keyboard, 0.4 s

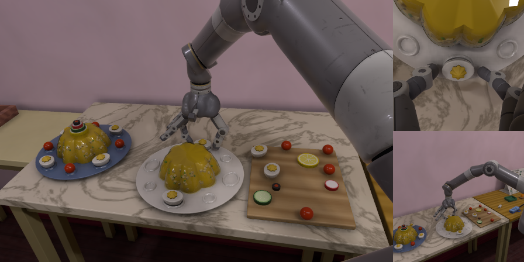R -19 550 817, -3 100 1, -94 -3 34, 66, tips 0 -46 176, 30 121 160, 0 44 178, -30 123 158. Base. Camera 592, -4 53 85, 100 7 0

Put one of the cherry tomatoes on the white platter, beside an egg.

> d17 r35 s2 index 0 -1 1
